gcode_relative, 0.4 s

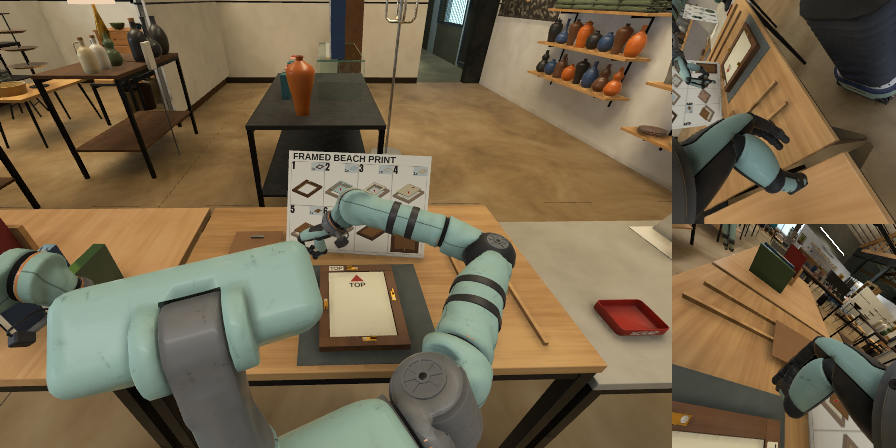R 562 -203 89, -6 12 -99, 69 72 5, 0, tips 18 37 68, 15 40 105, 5 37 62. L 508 220 93, 21 28 -94, 5 95 30, 45, tips 12 -11 104, 18 -68 105, 3 -68 105. Base. Camera 0 -30 632, 74 -32 -59, -40 -92 1

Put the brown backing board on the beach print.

T1 G91 G1 X0.1 Y-0.4 Z-0.2
T2 G91 G1 X0.1 Y-0.4 Z0.0 A0.0 B0.0 C0.0 S45.2
M100 (base) 6.1 31.7 2.7
